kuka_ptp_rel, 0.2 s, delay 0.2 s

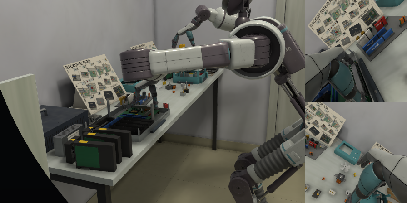R joints 130 92 -77 125 80 -75 35, 588 -459 1056, 0 0 -100, 100 0 0, 119, tips 21 -14 152, 30 130 154, 6 130 154. L joints 122 41 -101 128 44 -89 87, 642 84 823, 0 17 -99, -100 0 0, 80, tips 22 10 153, 21 -126 154, 9 -56 79. Torso joints 338. Base. Camera -33 1528 1325, 38 -88 -29, -92 -39 -4

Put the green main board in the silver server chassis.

L: PTP_REL {A1 -0.41, A2 -0.01, A3 -0.16, A4 -0.16, A5 -0.49, A6 0.17, A7 0.06}
L: GRIP(65.0)
